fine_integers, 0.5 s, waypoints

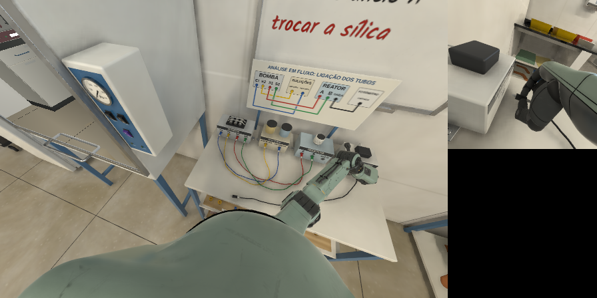R 701 -516 33, 32 -17 -93, -10 -98 15, 0, tips 21 42 127, 25 67 130, 8 54 75, -13 52 67. Base. Camera 101 25 756, 58 21 -79, 34 -94 0
70061,-51647,3279,29319,-1132,4991,0,2137,4228,12730,2508,6693,12985,832,5383,7546,-1348,5154,6734,0,0,0

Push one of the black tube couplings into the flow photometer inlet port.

71056,-51715,3093,29286,-825,5182,0,2591,6028,11781,2849,4994,11935,832,5483,7396,-1348,5254,6584,21,0,3
